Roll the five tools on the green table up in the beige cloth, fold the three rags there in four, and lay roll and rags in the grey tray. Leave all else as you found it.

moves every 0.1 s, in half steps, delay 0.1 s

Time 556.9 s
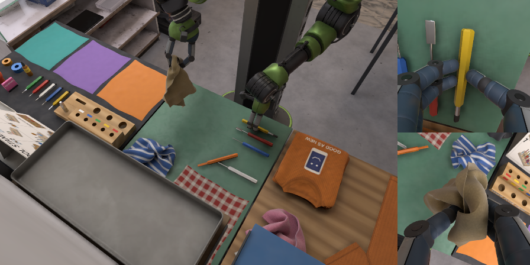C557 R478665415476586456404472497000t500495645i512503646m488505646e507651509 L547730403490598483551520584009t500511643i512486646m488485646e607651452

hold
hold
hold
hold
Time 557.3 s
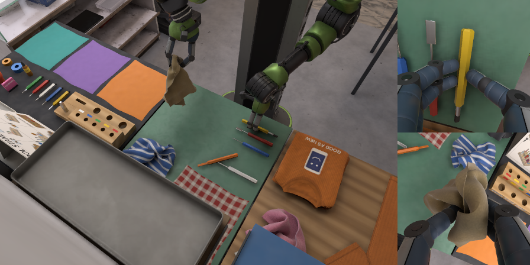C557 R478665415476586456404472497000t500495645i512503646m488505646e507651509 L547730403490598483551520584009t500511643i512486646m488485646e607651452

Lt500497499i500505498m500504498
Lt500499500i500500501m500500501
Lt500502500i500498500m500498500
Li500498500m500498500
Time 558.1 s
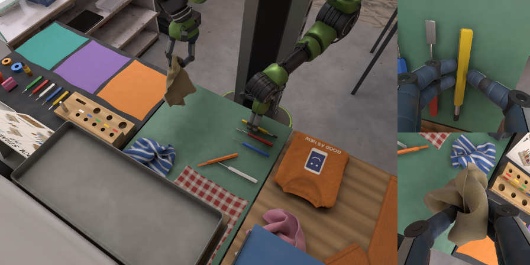C557 R478665415476586456404472497000t500495645i512503646m488505646e507651509 L547730403490598483551520584012t500512642i512483646m488482646e607651452

hold
Lt500504502
Lt500505503
hold
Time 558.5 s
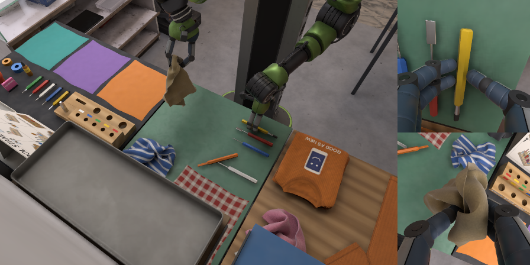C557 R478665415476586456404472497000t500495645i512503646m488505646e507651509 L547730403490598483551520584012t500512642i512483646m488482646e607651452

hold
L498498503496500502500t500506503m500501500
L494488505493500502500
L490478507491500506500t500506502
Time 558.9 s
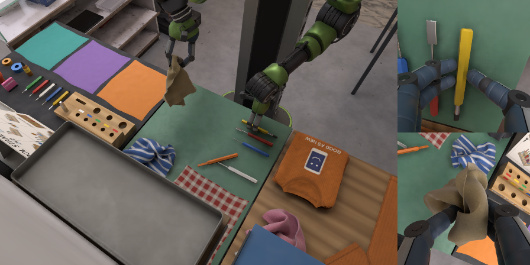C557 R478665415476586456404472497000t500495645i512503646m488505646e507651509 L547729403490598482551521584013t500513643i512483646m488483646e608651453

L490470507491500506500
L488466509490500507500t500501500i500499500m500499500
L488466509490500507500t500501500
L490474507491500506500
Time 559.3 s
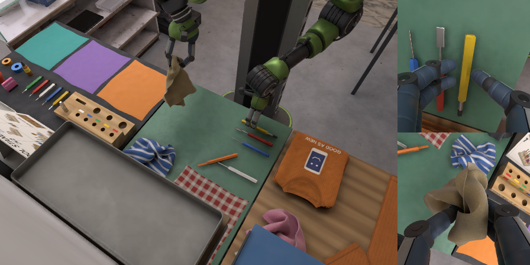C557 R478665415476587456404472497000t500495645i512503646m488505646e507651509 L545724404487596476550527582018t500518645i512483646m488483646e611650454

Lt500501500i500499500m500499500
L499494502m500499501
Lt500501501
hold
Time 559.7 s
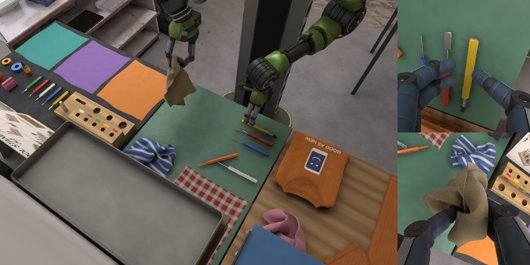C557 R478665415476586456404472497000t500495645i512503646m488505646e507651509 L544722404485595473549531581020t500519645i512482646m488482646e612650455

hold
hold
hold
L500502500
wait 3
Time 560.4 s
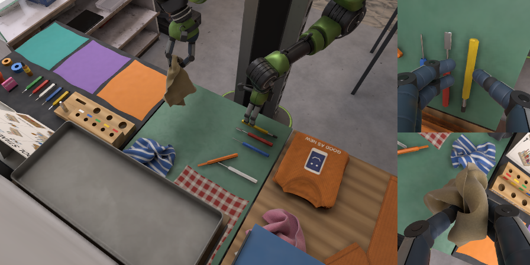C557 R478665415476587456404472497000t500495645i512503646m488505646e507651509 L544722404485595473549531581021t500520646i512481646m488481647e612650455

R504500501502500501500
R528512499504500498500
R555526497508500496500
R571538496509500494500
R569542495509500494500
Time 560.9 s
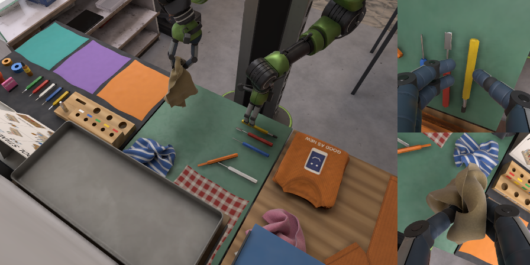C557 R484668415477588459404473496000t500495645i512503646m488505646e506650511 L543722404485595473549531581021t500520646i512481646m488481647e612650455

R555544497509500494500
R538546499509500494500
R520550500509500494500
R508552499509498494500
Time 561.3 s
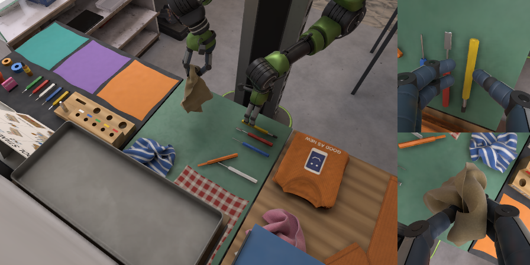C557 R493676414479591464403476495000t500495645i512503646m488505646e505650512 L544722404485595473549531581021t500520646i512481646m488481647e612650455

R501554498510498493500
R498556496510500493500
R498556496510500493500
R496556495509500494500
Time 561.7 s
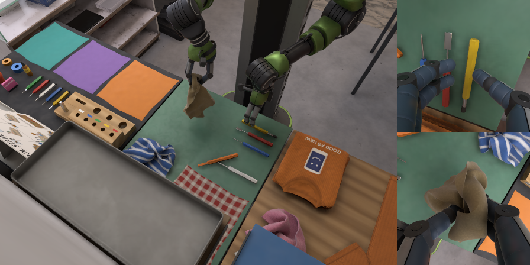C557 R493686414483594470402480493000t500495645i512503646m488505646e505651510 L544722404485595473549531581021t500520646i512481646m488481647e612650455

R490556493508500496500
R482556491506500495500
R468554489506500495500
R458554486506500495500
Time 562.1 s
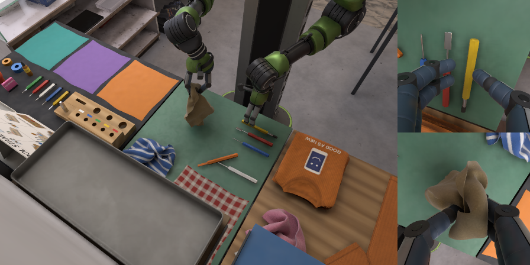C557 R491695412486596474402483492000t500495645i512503646m488505646e504651508 L544722404485595473549531581021t500520646i512481646m488481647e612650455

R449552484508500496500
R446552485508500496500
R446550485507500498500
R448550483507500498500
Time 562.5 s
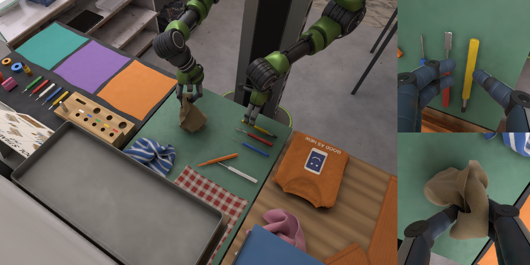C557 R483704410489597479401487492000t500495645i512503646m488505646e503651500 L544722404485595473549531581021t500520646i512481646m488481647e612650455

R452546484508500496500
R455544486508500496500
R460542487508500496500
R461542488508500496500
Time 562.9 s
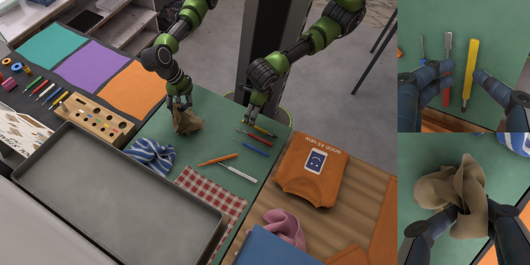C557 R474714406491598484401490491000t500495645i512503647m488505646e498651490 L543722404485595473549531581021t500520646i512481646m488481647e612650455

R462540487508500496500
R462540487508500496500
R462538487508500496500
R466534489508500496500
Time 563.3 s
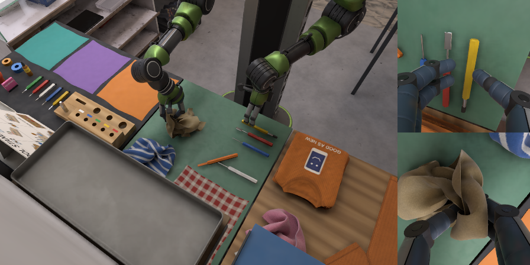C557 R467721404494599489401493491000t500495645i512503647m488505646e493650482 L544722404485595473549531581021t500520646i512481646m488481647e612650455

R478522493507500498500
hold
hold
L500498503
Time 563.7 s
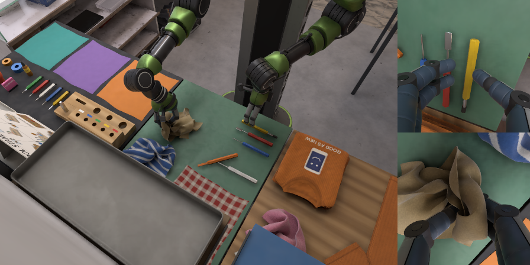C557 R463725403496600493401495490000t500495645i512503647m488505646e490649478 L543722404485595473549531581021t500520646i512481646m488481647e612650455

R502498501
hold
Rt500532478i500473484m500475485
Rt500519487i500486491m500486492
Rt500493498i500510499m500510499 L502500501
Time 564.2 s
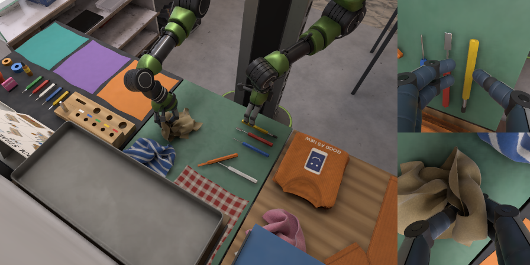C557 R463725402496600493401495490000t500495645i512503647m488505646e490648478 L543722404485595473549531581021t500520646i512481646m488481647e612650455

Rt500473501i500526500m500519500
Rt500469502m500528501
Ri500525500m500524501
Rt500489500i500513500m500514500
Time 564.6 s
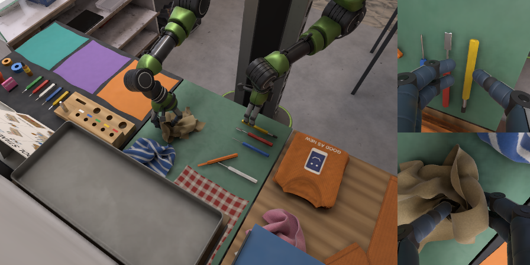C557 R463725403496600493401495490043t500468646i512527647m488528647e490648478 L543722404485595473549531581021t500520646i512481646m488481647e612650455

Rt500498500i500506500m500505500
hold
hold
R500500500
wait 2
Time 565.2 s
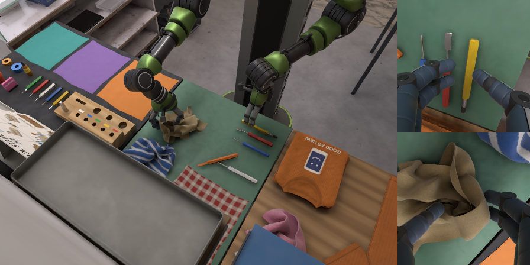C557 R463725402496600493401495490050t500466646i512533647m488533647e490648478 L543722404485595473549531581021t500520646i512481646m488481647e612650455

R500500503
hold
hold
R502500501
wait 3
R493480500496500502500
R484460498492500504500
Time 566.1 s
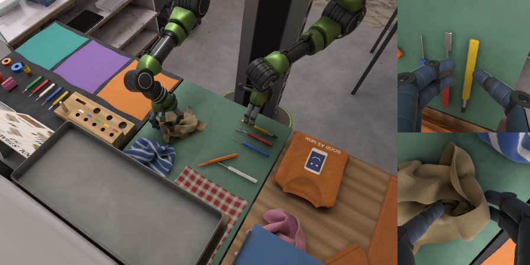C557 R463726402496600492401495490050t500466646i512533647m488533647e490648478 L543722404485595473549531581021t500520646i512481646m488481647e612650455

R476444499488500506500
R476440502488500506500
R478442506488500506500
R478444509490500507500
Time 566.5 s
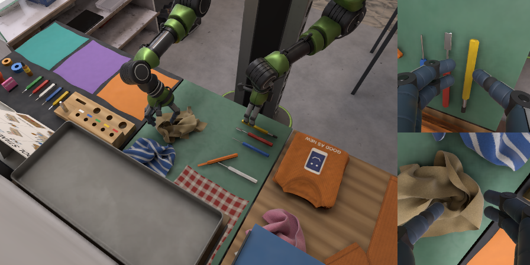C557 R460718402493599487401492491050t500466646i512533647m488533647e491649480 L543722404485595473549531581021t500520646i512481646m488481647e612650455

R480444513487500508500
R481444518486500509500
R482446524483500510500
R482446527483500510500
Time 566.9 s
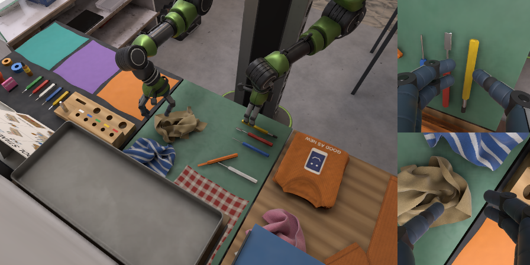C557 R455707404488597478401486492050t500466646i512533647m488533647e494650487 L543722404485595473549531581021t500520646i512481646m488481647e612650455

R484448531483500510500
R487452533486500509500
R492466524490500507500
hold
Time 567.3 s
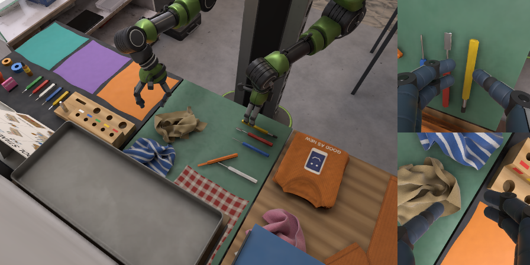C557 R452698409483593469402480493050t500466646i512533647m488533647e498651493 L543722404485595473549531581021t500520646i512481646m488481647e612650455

hold
hold
L470492500501500498500t500504500i500496501m500496500
R500498503 L441486498
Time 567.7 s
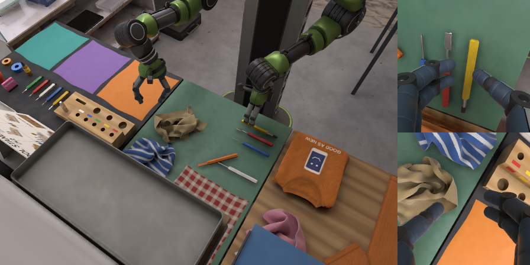C557 R452697410482593467402479494050t500466646i512533647m488533647e498651494 L543722404485595473549531581021t500520646i512481646m488481647e612650454

L418482498503500500500
L416486499504500498500i500498500
L417488500504500498500
L420490500504500498500
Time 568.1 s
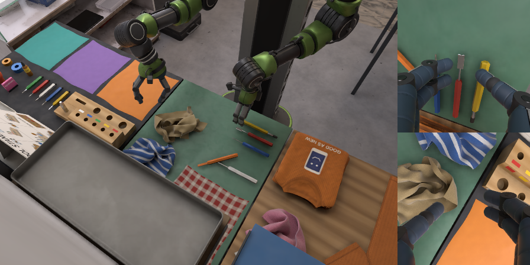C557 R452697410482593467402479494050t500466646i512533647m488533647e498651494 L532720404486596475550529582029t500524646i512478647m488478647e604651448

L424494500509500502500
L426496499512500504500
L428498498514500505500
L430498497515500506500
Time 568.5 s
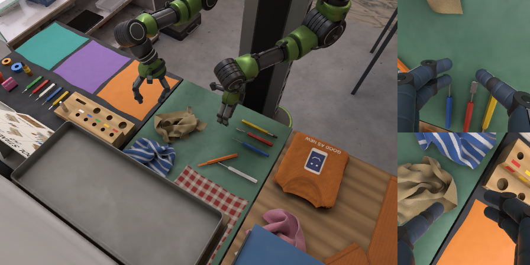C557 R452697410482593467402479494050t500466646i512533647m488533647e499651494 L516719403486597480550525583029t500524646i512477647m488477647e590651440

L431500498515500506500
L434500498515500506500
L437502500515500506500
L443502499514500505500
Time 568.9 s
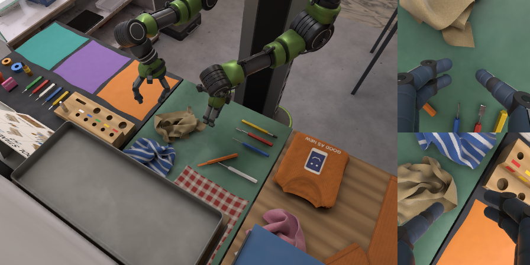C557 R452697410482593467402479494050t500466646i512533647m488533647e499651494 L504719403483598488549519585029t500524646i512477647m488477647e579649434

L460500500509500504500
hold
hold
hold
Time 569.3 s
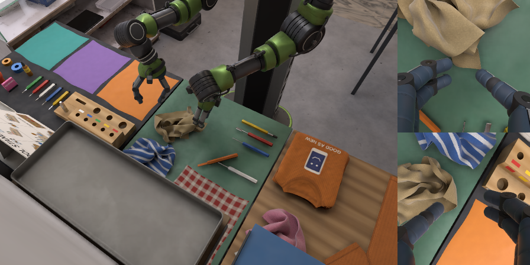C557 R452697410482593467402479494050t500466646i512533647m488533647e499651494 L497720403481598493548515586029t500524646i512477647m488477647e575647432

hold
hold
L502510497500498497500t500502500i500498500m500498500
L502518494499498492500
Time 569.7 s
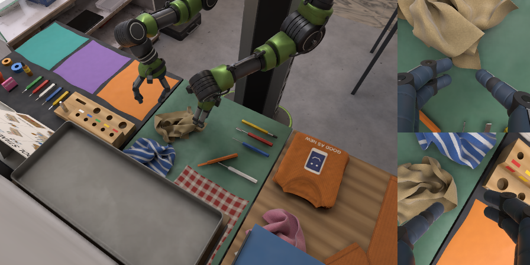C557 R452697410482593467402479494050t500466646i512533647m488533647e499651494 L498720403480598493548515586029t500524646i512477647m488477647e575647432

L502524491498498489500
L502524491498498489500
L500524493498498489500
L501522496498498489500
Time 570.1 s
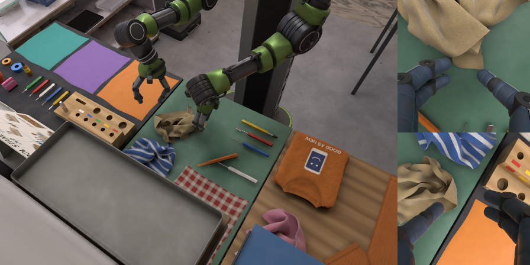C557 R452697410482593467402479494050t500466646i512533647m488533647e499651494 L498724401487599493548513587033t500526646i512475647m488476647e570646430

L500520497499500492500
L502520501500500493500
L500520503502500494500
L500520503502500494500
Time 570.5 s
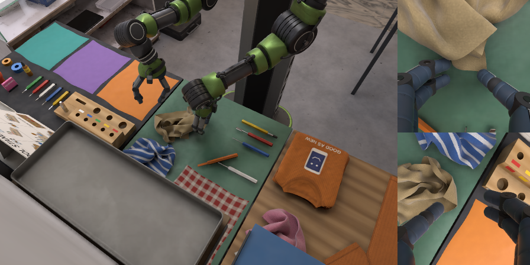C557 R452697410482593467402479494050t500466646i512533647m488533647e499651494 L498728401492599492548511587033t500526646i512475647m488475647e566644428

L496520502502500494500
L496522502502500494500t500501500
hold
Lt500504501
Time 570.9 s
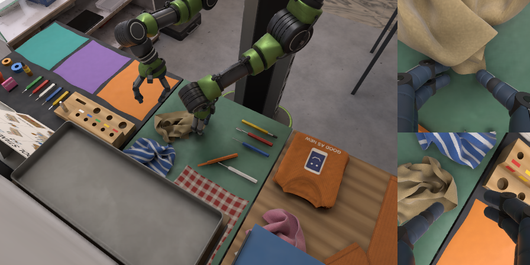C557 R452697410482593467403479494050t500466646i512533647m488533647e499651494 L497729401496600494549507587031t500523644i512475647m488475647e561641426

hold
Lt500505503
Lt500505503
L503516502t500506504
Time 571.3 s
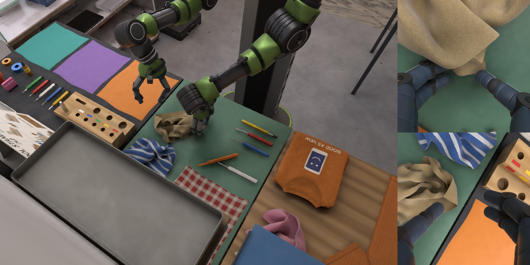C557 R452697410482593467402479494050t500466646i512533647m488533647e498651494 L497730401497600495549505587031t500524644i512475647m488475647e561641425

Lt500501503i500505500m500505500
Lt500499502i500506500m500506500
Lt500497501
Lt500497501i500506500m500506500
Lt500503501i500506500m500506500
